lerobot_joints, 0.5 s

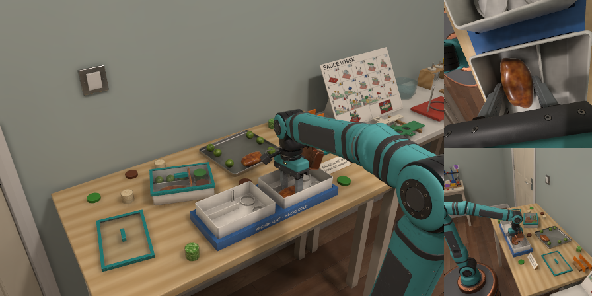R joints 12 -12 120 0 79 77, 477 -88 40, -13 3 -99, 99 1 -13, 53. Base. Camera -297 609 812, 74 -43 -51, -52 -85 -4
{"j1.pos": 12.1, "j2.pos": -12.3, "j3.pos": 120.4, "j4.pos": 0.4, "j5.pos": 79.3, "j6.pos": 77.3, "grip.pos": 49, "forward.pos": 0.0, "left.pos": 0.0, "turn_left.pos": 0.0}

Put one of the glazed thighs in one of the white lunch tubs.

{"j1.pos": 12.0, "j2.pos": -12.3, "j3.pos": 120.4, "j4.pos": 0.4, "j5.pos": 79.3, "j6.pos": 77.4, "grip.pos": 62, "forward.pos": -0.1, "left.pos": 0.2, "turn_left.pos": 0.0}
